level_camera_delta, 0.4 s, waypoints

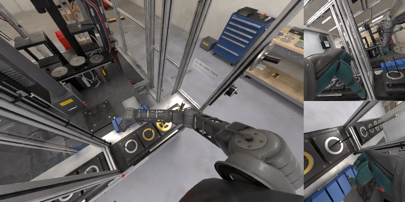R -189 759 259, -4 88 48, -64 34 -68, 32, tips 14 23 124, 21 70 125, 4 70 125, -13 71 121. L -141 707 -186, -34 74 59, 67 62 -41, 96, tips 15 12 123, 21 -106 124, 4 -106 125, -13 -107 122. Base. Camera 986, 0 85 53, 100 0 0

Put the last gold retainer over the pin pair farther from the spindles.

R440565546483532539499t500500500m500500500 L500500500500500500500i500500500m500500500 B500500500
